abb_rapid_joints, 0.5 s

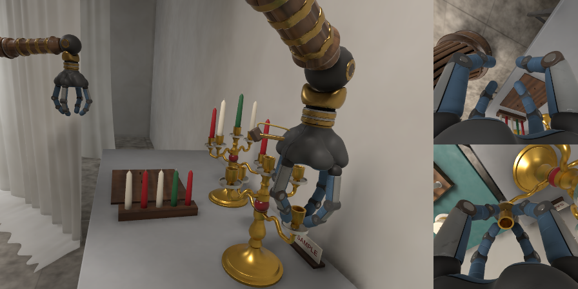R joints 81 90 -112 81 94 -68 12, 574 -717 226, -1 1 -100, 98 -22 -1, 39, tips 0 -29 179, 29 0 179, 0 30 179, -29 0 178. L joints 84 66 -100 132 66 -98 -83, 471 359 259, 0 0 -100, 66 75 0, 59, tips 0 40 179, 39 0 179, 0 -39 179, -39 0 179. Torso joints 465. Camera 93 -936 468, 69 68 -24, 71 -69 11
T_ROB_R: MoveAbsJ [80.8,89.8,-112.4,81.2,93.9,-68.1,12.0], vmax, fine, tool0;
T_ROB_R: g_MoveTo 39.3;
T_ROB_R: Set_thumb [0.0,-29.2,178.7];
T_ROB_R: Set_index [29.4,-0.1,178.9];
T_ROB_R: Set_middle [0.3,29.7,179.2];
T_ROB_R: Set_ring [-29.2,-0.3,178.3];
T_ROB_L: MoveAbsJ [83.9,66.4,-99.8,131.8,65.9,-98.3,-83.1], vmax, fine, tool0;
T_ROB_L: g_MoveTo 59.4;
T_ROB_L: Set_thumb [0.0,39.7,178.7];
T_ROB_L: Set_index [39.4,0.0,178.9];
T_ROB_L: Set_middle [0.0,-39.3,178.9];
T_ROB_L: Set_ring [-39.3,0.0,178.9];
Set_torso [464.9];

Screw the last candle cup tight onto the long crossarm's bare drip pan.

T_ROB_R: MoveAbsJ [80.9,89.2,-111.5,81.1,93.0,-69.4,-41.8], vmax, fine, tool0;
T_ROB_R: g_MoveTo 39.6;
T_ROB_R: Set_thumb [0.0,-29.2,178.8];
T_ROB_R: Set_index [29.9,0.0,179.2];
T_ROB_R: Set_middle [0.4,29.8,179.1];
T_ROB_R: Set_ring [-29.6,-0.5,178.1];
T_ROB_L: MoveAbsJ [83.8,66.5,-99.7,131.9,66.0,-98.4,-83.1], vmax, fine, tool0;
T_ROB_L: g_MoveTo 59.3;
T_ROB_L: Set_thumb [0.0,40.5,178.6];
T_ROB_L: Set_index [39.3,0.0,178.9];
T_ROB_L: Set_middle [0.0,-39.2,178.9];
T_ROB_L: Set_ring [-39.3,0.0,179.0];
Set_torso [463.8];
